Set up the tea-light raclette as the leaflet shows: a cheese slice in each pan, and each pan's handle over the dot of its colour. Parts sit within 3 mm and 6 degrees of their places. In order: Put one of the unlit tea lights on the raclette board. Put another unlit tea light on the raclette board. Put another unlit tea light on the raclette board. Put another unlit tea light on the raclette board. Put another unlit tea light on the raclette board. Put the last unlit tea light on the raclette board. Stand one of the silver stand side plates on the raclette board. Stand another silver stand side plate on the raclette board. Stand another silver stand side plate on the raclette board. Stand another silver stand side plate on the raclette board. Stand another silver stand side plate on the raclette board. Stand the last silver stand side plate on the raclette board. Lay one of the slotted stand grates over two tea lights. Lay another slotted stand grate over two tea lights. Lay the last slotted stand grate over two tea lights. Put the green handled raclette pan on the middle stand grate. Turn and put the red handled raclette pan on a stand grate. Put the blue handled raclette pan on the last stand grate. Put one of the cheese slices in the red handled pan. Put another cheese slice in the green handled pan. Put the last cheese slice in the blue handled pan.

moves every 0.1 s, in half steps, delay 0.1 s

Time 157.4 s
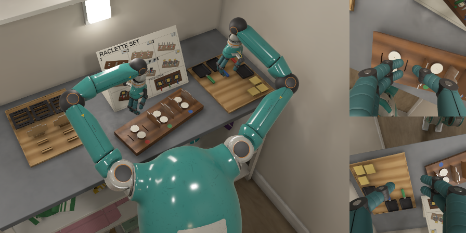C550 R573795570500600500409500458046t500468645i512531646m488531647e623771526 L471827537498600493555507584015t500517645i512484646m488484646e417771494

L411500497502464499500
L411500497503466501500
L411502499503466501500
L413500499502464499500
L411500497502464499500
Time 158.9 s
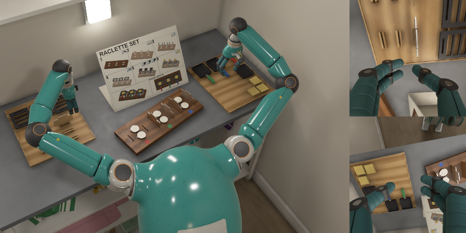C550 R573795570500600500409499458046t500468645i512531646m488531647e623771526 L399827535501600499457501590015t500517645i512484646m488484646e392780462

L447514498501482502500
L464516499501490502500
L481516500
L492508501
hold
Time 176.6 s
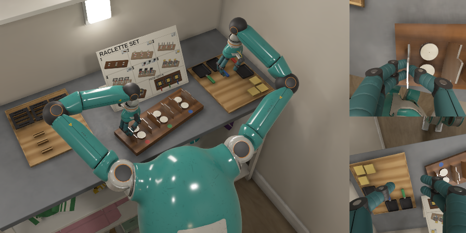C550 R573795570500600500409500458046t500468645i512531646m488531647e623771526 L466839514494600494575509565000t500508644i512494646m488495646e404774482

L501508502
L500506500
hold
hold
Lt500477487i500517491m500519491
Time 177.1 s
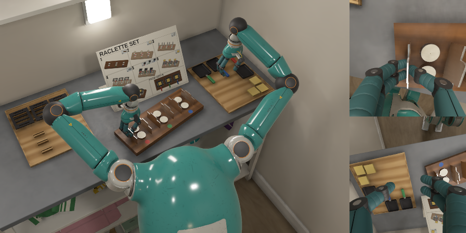C550 R573795570500600500409500458046t500468645i512531646m488531647e623771526 L465840514494600493575509565000t500509645i512493646m488494646e404775482

Lt500489495i500508496m500509496
Lt500501500i500499500m500499500
Lt500502500i500498500m500498500
Lt500503500i500497500m500497500
Lt500503500i500497500m500497500
Lt500507500i500494500m500492500
Lt500505500i500494500
hold
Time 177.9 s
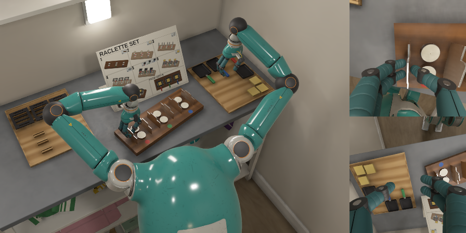C550 R573795570500600500409500458046t500468645i512531646m488531647e623771526 L465840514494600493575509565010t500515645i512488646m488488647e404775482

Li500497501
hold
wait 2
L500486500
L500466500
L500454500
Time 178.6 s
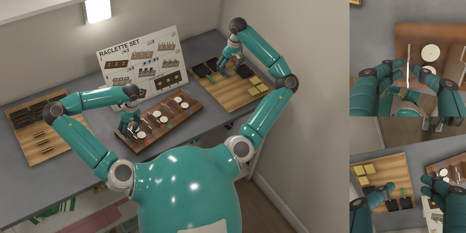C550 R573795570500600500409500458046t500468645i512531646m488531647e623771526 L465839514494600492575509565016t500517645i512484647m488484647e404775482

L500456500
L500470500
hold
hold
hold
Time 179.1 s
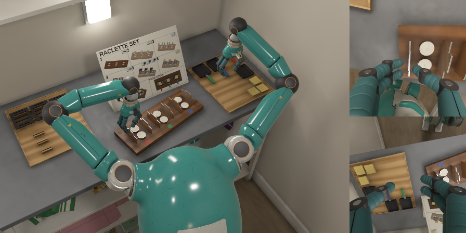C550 R573795570500600500409500458046t500468645i512531646m488531647e623771526 L465830514495600493575509565016t500517645i512484647m488484647e404772480

L484490497500502500500t500507501i500494500m500494500e492494482
L463480491500506500500t500515501i500486500m500485500
L436480483502512499500t500522500i500478500m500478500
L415486477501520497500t500526500i500474500m500474500
L401494473501524497500t500527500i500472500m500473500
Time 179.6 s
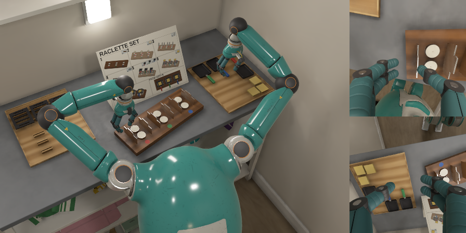C550 R573795570500600500409499458046t500468645i512531646m488531647e623771526 L458827512494600494578508562041t500530646i512472647m488472647e400772473

L396498473502526499500t500528500i500472500m500472500
L395500473501528502500t500518499i500479499m500479499e464528409
L397500475500528500500t500512499e473526412
L395500473502526499500e480530412
L395500473502526499500m500498500
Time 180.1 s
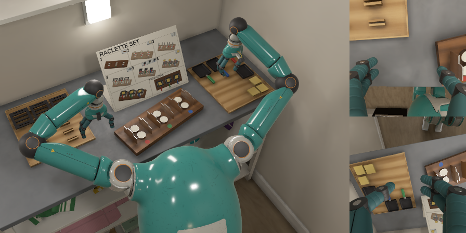C550 R573795570500600500409499458046t500468645i512531646m488531647e623771526 L430826505495600496591506541111t500564646i512436647m488436647e388781448

L395500473502528499500t500501500
L396500473500528500500
L396500473500526500500
L395500473502526499500
L395500473503528501500
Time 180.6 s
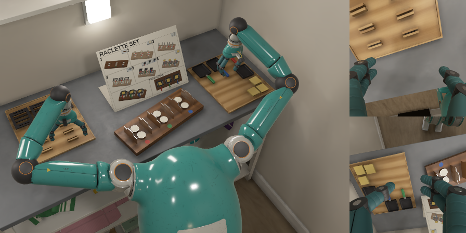C550 R573795570500600500409499458046t500468645i512531646m488531647e623771526 L401826497497600498598504517116t500567645i512435647m488434647e386789428

L394500471501528502500
L395500473500528500500
L395500473500528500500
L395500473500528500500e499508496
L397502475500526500500
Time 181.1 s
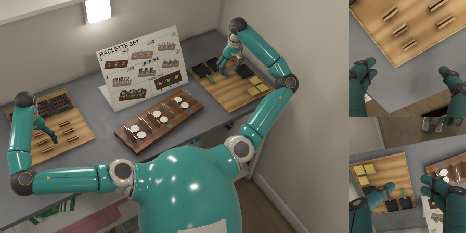C550 R573795570500600500409499458046t500468645i512531646m488531647e623771526 L369827488498600499599502489116t500567645i512435647m488434647e387792420

L400512478500526500500
L407524478500526500500
L425536482500522500500
L446544488501518502500
L469546495501512502500
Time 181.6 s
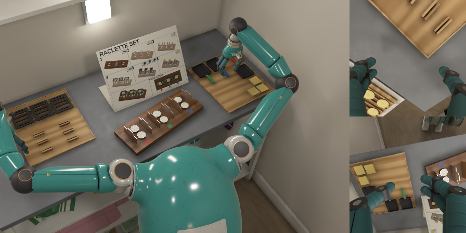C550 R573795570500600500409500458046t500468645i512531646m488531647e623771526 L346831482501600500595499469116t500567645i512435647m488434647e387791423

L487540498
L496524499501502502500
hold
hold
L501498502500500500500
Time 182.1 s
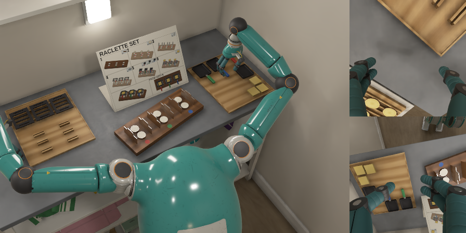C550 R573795570500600500409500458046t500468645i512531646m488531647e623771526 L342840481500600500593500463116t500567645i512435647m488434647e387791423

hold
hold
L500500500 B499502493
B497505482
B494510468
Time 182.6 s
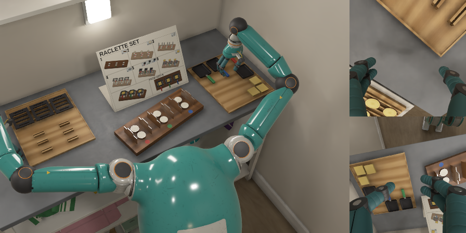C550 R574795569500600500409500459046t500468645i512531646m488531647e623771525 L342839483500600500593500462116t500567645i512435647m488434647e386791423

B492514456
B491517445
B490520437
B489522431
B489523427
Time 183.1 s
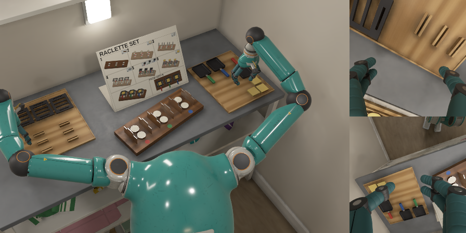C550 R590795553499600500403499475046t500468645i512531646m488531647e631771500 L347839508500600500585500447116t500567645i512435647m488434647e380791442

B489523426
B488523427
B488522429
B490520436
B491518443
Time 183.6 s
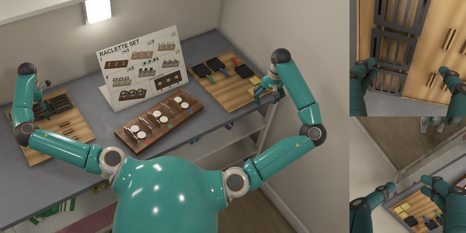C550 R610795521499600500400499503046t500468645i512531646m488531647e635771460 L363839546500600500567500425116t500567645i512435647m488434647e377791473

B492514453
B494511463
B496507476
B498503489
hold
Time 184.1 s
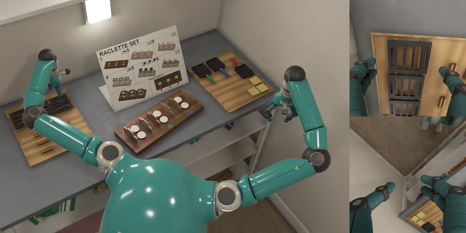C550 R617795501499600500402499520046t500468645i512531646m488531647e631771436 L378839565500600500553500415116t500567645i512435647m488434647e380791492

hold
hold
hold
L499528496
L499552492
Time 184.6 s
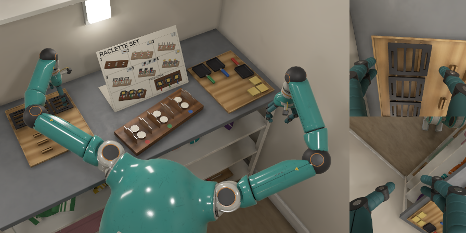C550 R617795500499600500402500520046t500468645i512531646m488531647e631771436 L378839566500600500553500415116t500567645i512435647m488434647e380791492

L498554492
L499540498
L500530500
L500520500
L500510500
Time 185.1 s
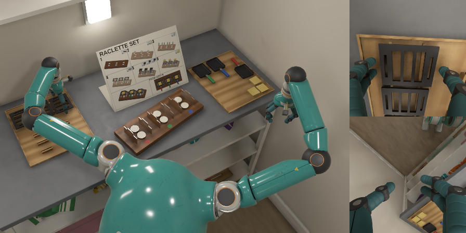C550 R617795500499600500402500520046t500468645i512531646m488531647e631771436 L378851565500600500553500415116t500567645i512435647m488434647e379792490

hold
hold
hold
Lt500491500i500508500m500508500
Lt500487500i500512500m500512500
Li500512500m500512500
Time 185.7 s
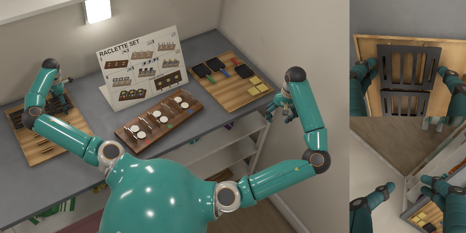C550 R617795500499600500402500520046t500468645i512531646m488531647e631771436 L378852565500600500553500415107t500562646i512439647m488438647e379792490

Lt500498500i500499500m500506500
Lt500497502i500504501m500504501
Lt500487503i500511502m500509502
Lt500480502i500517501m500515501
Li500515501m500515501
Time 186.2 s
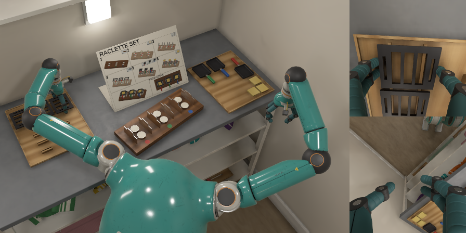C550 R617795500499600500402500520046t500468645i512531646m488531647e631771436 L378852565500600500553500415099t500559646i512443647m488443647e379792490

Lt500478500i500518500m500517500
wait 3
L500488500
L502468499
L506442498500492500500
L513420496500482500500
L530414490500474500500
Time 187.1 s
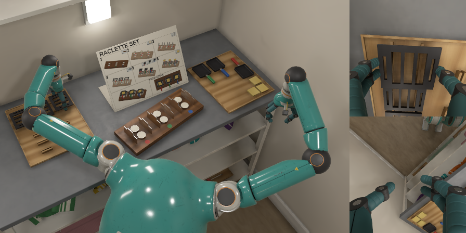C550 R617795500500600500402500520046t500468645i512531646m488531647e631771436 L379845565500600500555500417098t500559646i512444647m488444647e379792490

L556418486500468500500
L578436481500466500500
L593460476497466499500
L601480474497466499500e502504508
L605492472499464498500
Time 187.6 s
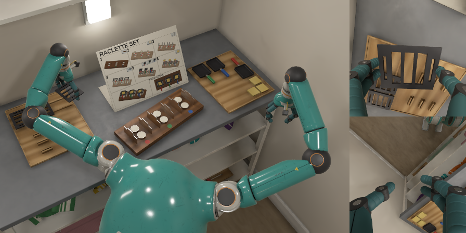C550 R617795500500600500402500520046t500468645i512531646m488531647e631771436 L395827560499600500577501436098t500559646i512444647m488444647e380790490

L605498474499464498500
L607500474499466498500
L606500478499466498500
L607500480499464498500
L608500484497464499500
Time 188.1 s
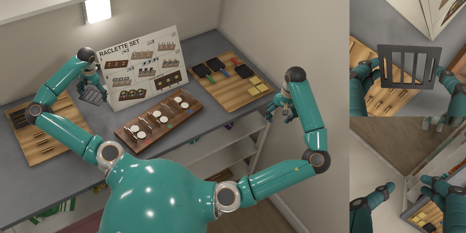C550 R617795500500600500402500520046t500468645i512531646m488531647e631771436 L424826554499600501593501464098t500559646i512444647m488444647e382789496

L610500487497464499500
L609500494499466498500e546480557
L609500498499466498500e552476557
L608498501499464498500e561476558
L609500505499464498500
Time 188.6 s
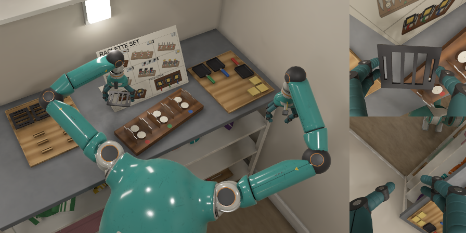C550 R617795500500600500402500520046t500468645i512531646m488531647e631771436 L454826551499600500600501496098t500559646i512444647m488444647e394784510

L607498511499466498500
L608500515499466498500
L607500518500466500500
L605500520500466500500e591482540
L606500522501464497500
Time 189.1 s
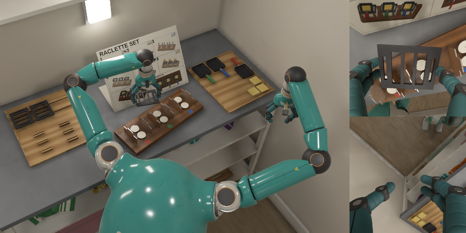C550 R617795500500600500402500520046t500468645i512531646m488531647e631771436 L484826554499600500596501529098t500559646i512444647m488444647e416780526

L604498523502464499500
L602502523500468500500
L598508523500470500500
L584514519501472497500
L566520514501480497500
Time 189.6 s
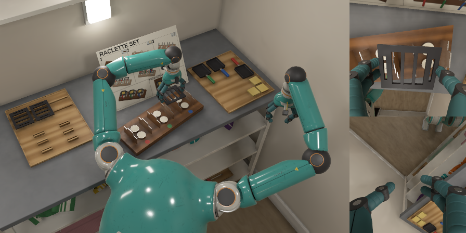C550 R617795500500600500402500520046t500468645i512531646m488531647e631771436 L512827561499600499582501557098t500559646i512444647m488444647e444777534

L544526511502488499500
L523530505
L507524502
hold
L500502500
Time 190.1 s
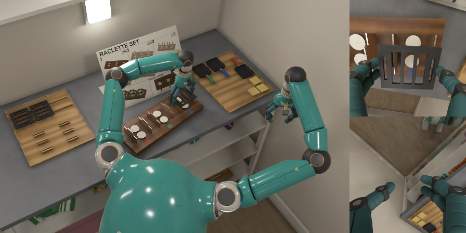C550 R617795500500600500402500520046t500468645i512531646m488531647e631771436 L523834563499600500575500566098t500559646i512444647m488444647e454780536

hold
hold
L497504518500496500500e506498500
L496508533500492500500e511500501
L497506524
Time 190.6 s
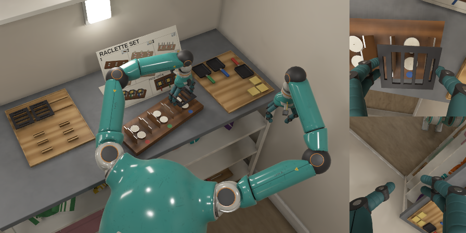C550 R617795500499600500402500520046t500468645i512531646m488531647e631771436 L522834566499600500574500567098t500559646i512444647m488444647e454780536

hold
hold
L500498500
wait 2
L497500499
L497504499
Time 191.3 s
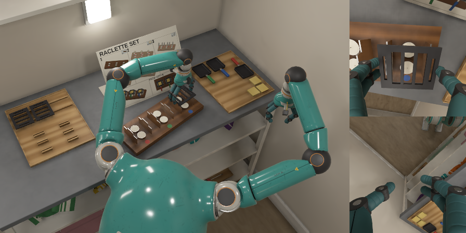C550 R617795500499600500402500520046t500468645i512531646m488531647e631771436 L522835568500600500573500568098t500559646i512444647m488444647e455781536

L500510500
L501512502
L500510500
L500510500
L500510500
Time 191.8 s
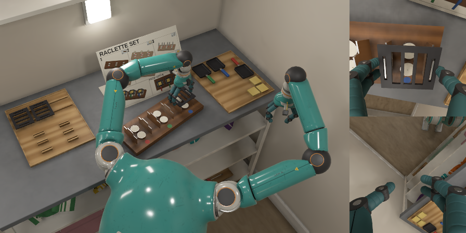C550 R617795500499600500402500520046t500468645i512531646m488531647e631771436 L522838567500600500573500568098t500559646i512444647m488444647e454782536

L500510500
L500508500
L500506500
hold
hold
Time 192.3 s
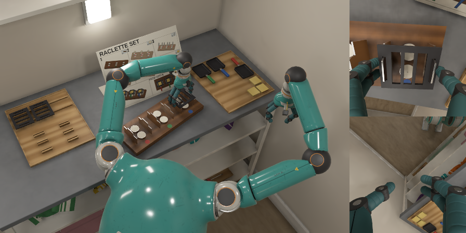C550 R617795500499600500402500520046t500468645i512531646m488531647e631771436 L522840568499600500573500568098t500559646i512444647m488444647e454783537

Lt500486501i500511501m500511501
Lt500497500i500503500m500503500
Lt500501500i500499500m500499500
Lt500502500i500497500m500497500
Lt500503500i500496500m500496500
Lt500504500i500495500m500494500
Lt500505500i500494500m500494500
Lt500503500i500495500m500495500
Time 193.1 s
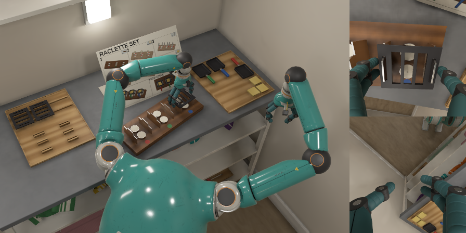C550 R617795500499600500402500520046t500468645i512531646m488531647e631771436 L522840568499600500573500568108t500564646i512439647m488439647e454783537

hold
hold
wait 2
L500494500
L500472500
L491454497
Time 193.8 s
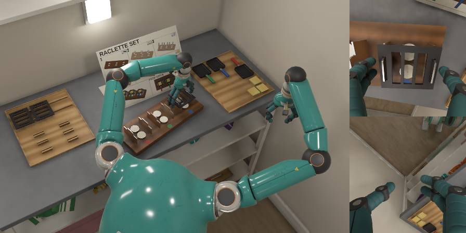C550 R617795500499600500402500520046t500468645i512531646m488531647e631771436 L522839568500600500573500568116t500567645i512435647m488434647e454783537

L462450487501492502500
L432454478501484502500
L409472473500480500500
L397486468497478499500
L395496469498476501500
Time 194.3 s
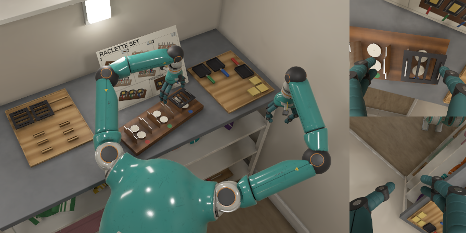C550 R617795500499600500402499520046t500468645i512531646m488531647e631771436 L509828563499600501566500575116t500567645i512435647m488434647e441777534

L395500469498474501500
L395500467498474501500e400500457
L395500469498474501500
L393500470498474501500
L396500471498476501500
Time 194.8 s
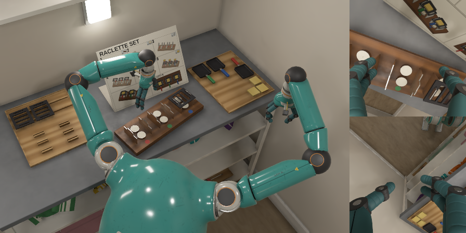C550 R617795500499600500402499520046t500468645i512531646m488531647e631771436 L480827554500600500546500589116t500567645i512435647m488434647e412778523

L395500473498476501500
L394500478500476500500
L391500483501476502500
L393500487499474503500
L391500489498474501500
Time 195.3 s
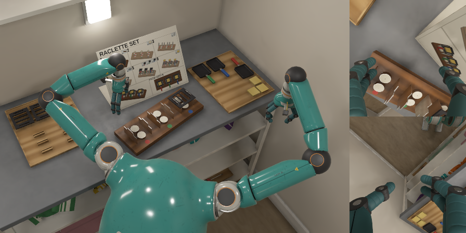C550 R617795500499600500402499520046t500468645i512531646m488531647e631771436 L450827548500600501524500597116t500567645i512435647m488434647e390785506

L391500494498476501500
L389500496500476500500
L389502500501474502500e471528449
L391500506501474502500e478528457
L391500508500476500500
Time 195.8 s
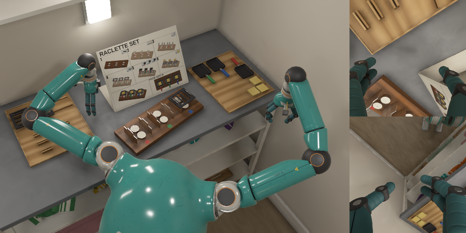C550 R617795500499600500402499520046t500468645i512531646m488531647e631771436 L420827546500600500500500600116t500567645i512435647m488434647e378792489

L390502511498476501500
L392500512501474502500e493492471
L393500514501474502500e498478473
L391500514501476502500e500480481
L391504514501476502500e501492497
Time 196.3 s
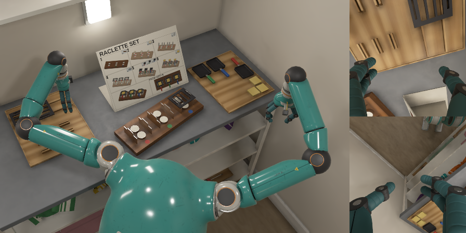C550 R617795500499600500402499520046t500468645i512531646m488531647e631771436 L390827548500600499476501597116t500567645i512435647m488434647e375793480

L393510514501474502500
L403522513501476502500
L420534511501480502500
L442546510501484502500
L466550507501488502500
